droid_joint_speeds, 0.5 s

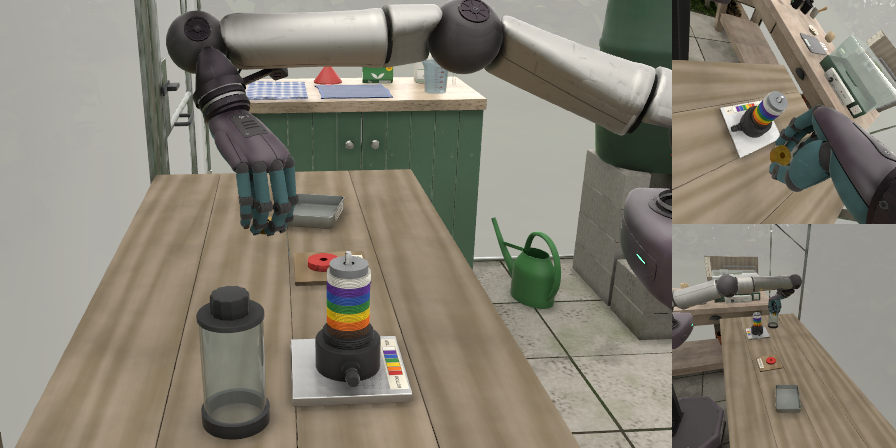R joints 5 71 54 30 -16 108 -114, 626 152 180, -1 0 -100, -75 66 0, 22, tips 15 26 124, 21 63 126, 4 64 125, -13 58 122, -28 59 110. Torso joints 737. Base. Camera 424 1017 499, 13 -93 -35, -99 -13 0

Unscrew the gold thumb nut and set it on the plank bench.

[0.39, -0.06, -0.08, 0.74, 0.17, -1.11, 0.70, 0.92, 0.000, 0.003, -0.002, 0.002, -0.004, -0.003, 0.000, 0.000, 0.000, 0.000, 0.000, 0.000, 0.000, 0.000, 0.000, 0.000, 0.000, 0.000, 0.000]
